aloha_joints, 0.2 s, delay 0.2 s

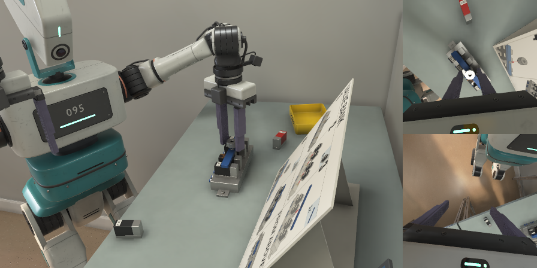R joints 155 40 -116 102 -40 100 -124, 340 -190 194, 0 0 -100, 0 100 0, 128. L joints 122 47 -102 90 112 -101 -44, 472 264 86, 0 -1 -100, 100 4 0, 43. Torso joints 198. Base. Camera 1043 -260 532, -70 53 -47, 64 76 -9
[2.122, 0.813, -1.777, 1.570, 1.950, -1.764, -0.776, 0.34, 2.698, 0.692, -2.019, 1.789, -0.703, 1.747, -2.166, 1.00, 0.198, 0.000, 0.000, 0.000]

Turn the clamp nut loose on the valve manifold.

[2.055, 0.821, -1.680, 1.577, 1.900, -1.807, -1.723, 0.34, 2.697, 0.693, -2.019, 1.791, -0.704, 1.745, -2.165, 1.00, 0.199, 0.000, 0.000, 0.000]
